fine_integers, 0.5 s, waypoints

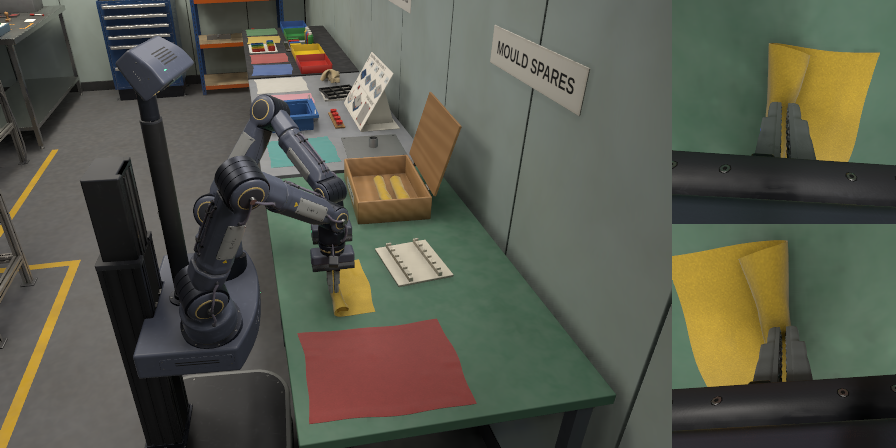R 388 -97 38, 1 0 -100, -100 -5 -1, 4. L 396 20 47, 0 0 -100, 100 5 0, 5. Base. Camera 292 -1295 948, 8 86 -51, 99 -10 -2
38840,-9721,3781,-22677,21665,-58,386,39648,2017,4674,-21667,-22739,8,460,0,0,0

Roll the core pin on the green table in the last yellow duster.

38825,-9719,3334,-22702,21667,30,700,38626,1942,3166,-21665,-22729,18,730,2,9,0
